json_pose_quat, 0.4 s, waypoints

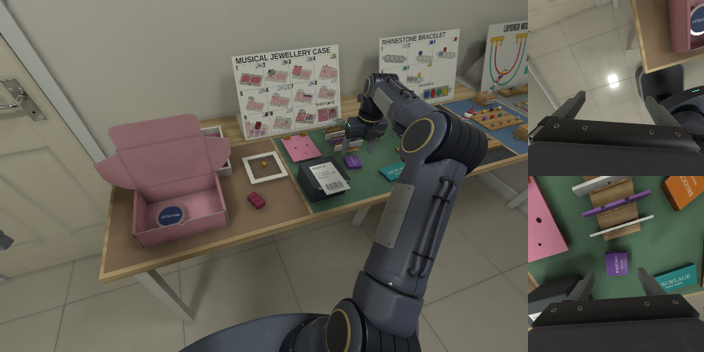R 548 -483 889, 0 0 -100, -15 -99 0, 79. L 383 428 1030, 0 0 -100, -34 -94 0, 110. Base. Camera 49 -21 1418, 65 -18 -74, -27 -96 0
{"right": {"position": [0.548, -0.483, 0.889], "rotation": [0.001, -0.997, 0.076, 0.001], "gripper": 0.079}, "left": {"position": [0.383, 0.428, 1.030], "rotation": [0.001, 0.985, -0.173, -0.001], "gripper": 0.110}, "base": [0.000, 0.000, 0.000]}

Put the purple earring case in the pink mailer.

{"right": {"position": [0.550, -0.484, 0.837], "rotation": [0.000, -0.997, 0.076, 0.000]}, "left": {"position": [0.383, 0.427, 1.030], "rotation": [0.001, 0.985, -0.173, 0.000]}}
